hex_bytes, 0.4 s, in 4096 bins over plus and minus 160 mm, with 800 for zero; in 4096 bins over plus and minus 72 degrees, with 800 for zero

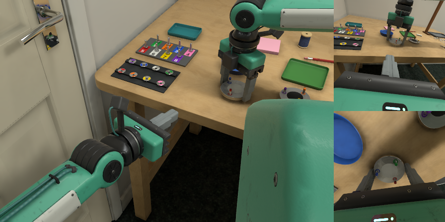R 175 522 658, -1 100 -1, 55 0 -84, 74. L 8 485 513, 64 17 75, 76 -1 -65, 0. Camera 1339, 0 68 74, 100 0 0

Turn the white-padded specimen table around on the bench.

7FE7FF7CA7FF7FE80E6A5800800800800800800FF4
